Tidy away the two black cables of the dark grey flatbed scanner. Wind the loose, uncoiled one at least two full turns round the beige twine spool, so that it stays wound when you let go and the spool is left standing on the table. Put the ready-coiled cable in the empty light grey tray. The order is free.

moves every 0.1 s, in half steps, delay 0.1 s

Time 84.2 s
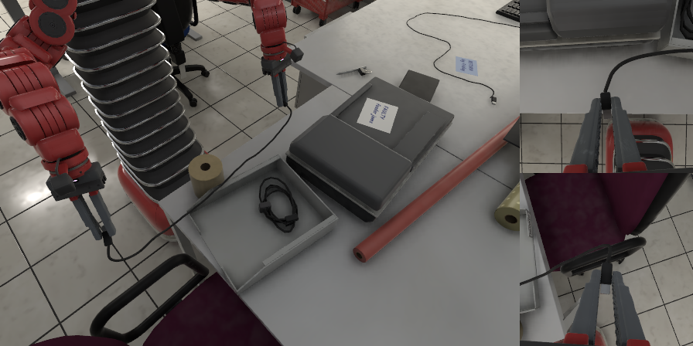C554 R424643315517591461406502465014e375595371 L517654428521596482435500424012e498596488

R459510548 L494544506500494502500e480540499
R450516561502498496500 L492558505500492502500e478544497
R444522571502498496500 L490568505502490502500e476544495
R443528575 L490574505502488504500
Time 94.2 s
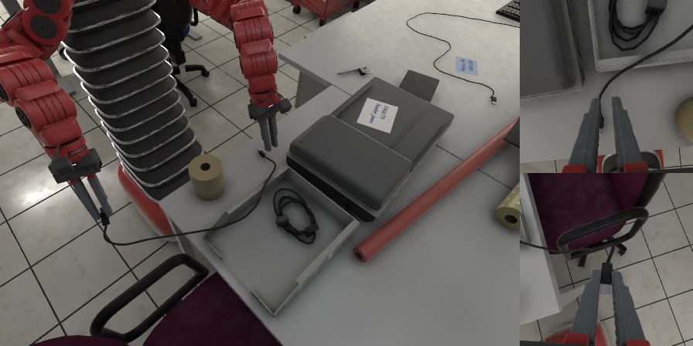C554 R415651329519590462407504464014e362600382 L508660391516597482426500433013e490600451

hold
L496500506502500502500
hold
hold
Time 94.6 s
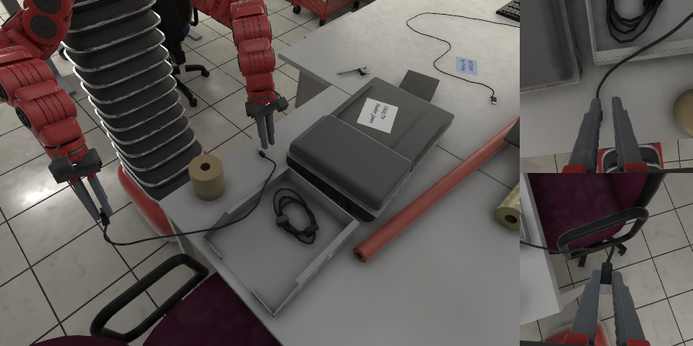C554 R416651329519590462407504464014e362600382 L506660392515597483426500433013e490600452

hold
L497510518496502504516
L494524534491506509500
L489542555487512517500e523528590
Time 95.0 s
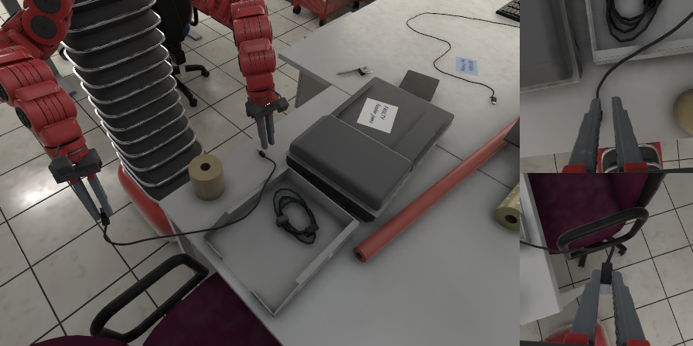C554 R416651329519590462407504464014e362600382 L506661393514597482425498434027e491601454

L484556569483516523500e523536612
L482564571480516525500
L482572565481514523500
L486568539485510517500
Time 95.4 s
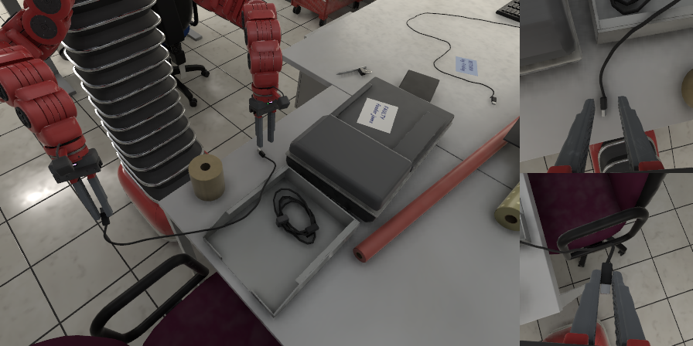C554 R416651329519590462407504464014e362600382 L504671403501596473421484441029e494607470

L489564517489506511500
L492554502
L496546494
L498528492
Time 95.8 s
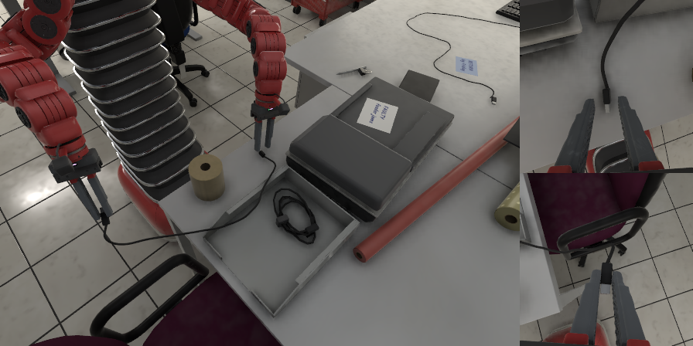C554 R416651329519590462407504464014e362600382 L503680405494595469421477444029e492613474

L498514496
hold
hold
hold
